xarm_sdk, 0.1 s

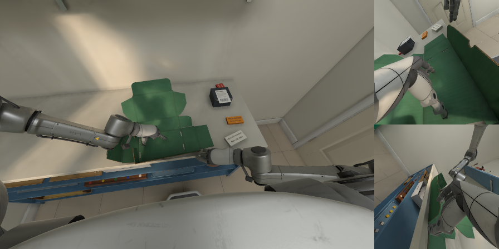R 332 -131 865, 47 30 -83, -1 94 34, 46, tips 12 8 133, 16 93 135, 6 47 80, -11 44 72. L 470 121 822, 0 0 -100, -24 97 0, 74, tips 9 10 133, 16 -112 134, 6 -47 80, -11 -44 72. Base. Head -8 56. Camera 124 -12 1477, 55 -8 -83, -14 -99 0
right.set_servo_cartesian([331.7, -131.4, 864.6, 157.9, 26.8, 170.5])
right.set_gripper_position(375)
right.move_thumb(11.7, 8.2, 132.9)
right.move_index(16.3, 93.0, 134.9)
right.move_middle(6.4, 47.1, 80.1)
right.move_ring(-10.6, 43.5, 71.5)
left.set_servo_cartesian([469.6, 120.7, 822.3, 179.9, 0.0, -166.2])
left.set_gripper_position(605)
left.move_thumb(8.7, 10.3, 132.9)
left.move_index(16.3, -112.4, 134.2)
left.move_middle(6.2, -47.1, 80.3)
left.move_ring(-10.7, -43.6, 71.7)
base.move(0.0, 0.0, 0.0)
head.move(-8.0, 56.1)

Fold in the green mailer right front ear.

right.set_servo_cartesian([327.7, -132.3, 839.2, 162.0, 33.1, 166.6])
right.set_gripper_position(377)
right.move_thumb(11.7, 7.9, 132.9)
right.move_index(16.3, 93.2, 134.9)
right.move_middle(6.5, 47.2, 79.5)
right.move_ring(-10.4, 43.5, 71.7)
left.set_servo_cartesian([469.6, 122.6, 805.9, 180.2, 0.2, -166.2])
left.move_thumb(8.6, 10.4, 132.9)
left.move_index(16.3, -112.5, 134.3)
left.move_middle(6.2, -47.1, 80.2)
left.move_ring(-10.7, -43.6, 71.8)
head.move(-8.0, 55.9)
